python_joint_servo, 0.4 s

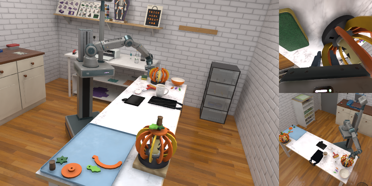R joints -76 68 23 62 -62 76 158, 233 627 74, 60 -15 -78, 57 77 29, 29. Torso joints 567. Base. Camera 2026 -598 738, -79 49 -38, 48 87 11
arm.servo_j([-1.319, 1.193, 0.398, 1.078, -1.082, 1.323, 2.756])
arm.gripper.move(0.029)
torso.move(0.567)
base.move(0.000, 0.000, 0.000)

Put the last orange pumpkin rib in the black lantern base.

arm.servo_j([-1.333, 1.190, 0.399, 1.076, -1.076, 1.334, 2.762])
